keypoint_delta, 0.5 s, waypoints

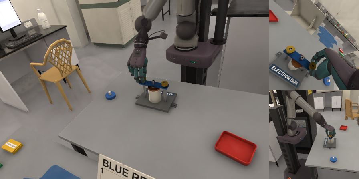R -30 445 679, 0 100 0, -40 0 -92, 24, tips 15 26 125, 24 65 126, 6 65 126, -10 41 66, -22 39 60. Base. Camera 578, -9 60 80, 99 15 0

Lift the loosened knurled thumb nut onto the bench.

R501500499485500488514500514t501512496i499491497m500492496r500500494l502500495 B500500500
